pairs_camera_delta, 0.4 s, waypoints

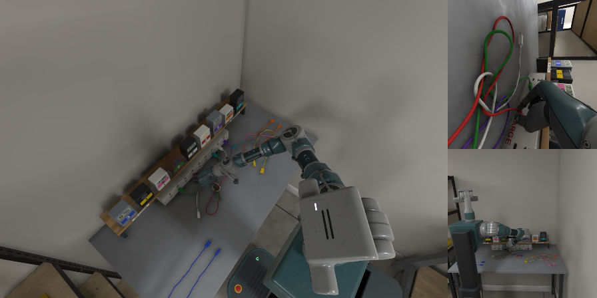R -133 159 1195, -56 3 83, -61 66 -44, 0, tips 15 32 124, 17 51 125, 6 44 74, -10 40 66, -21 39 59. Base. Camera 1119, 0 -55 -83

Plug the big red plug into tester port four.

position x=-2 y=-3 z=+1 thumb thumb_x=+4 thumb_y=+35 thumb_z=-16 index index_x=+6 index_y=-29 index_z=-19 middle middle_x=+1 middle_y=+0 middle_z=-5 ring ring_x=+0 ring_y=+0 ring_z=-5 little little_x=+1 little_y=+1 little_z=-4 | base forward=+0 left=+0 turn_left=+0.0
